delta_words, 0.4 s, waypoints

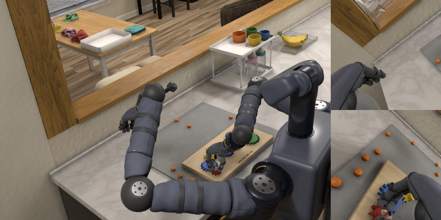R 100 1054 1258, -2 100 0, -76 -1 65, 12, tips 15 33 124, 24 59 125, 6 61 125, -10 43 56, -22 42 51. L -159 789 1158, 0 100 0, 72 0 -69, 96, tips 15 12 123, 21 -106 124, 4 -106 125, -13 -107 122, -28 -104 102. Base. Camera 1109, -5 52 85, 100 10 0

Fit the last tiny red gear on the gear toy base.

R right 0 open 10t500494500i500505500m500505500r500499500l501500500 L right 0 B500500500
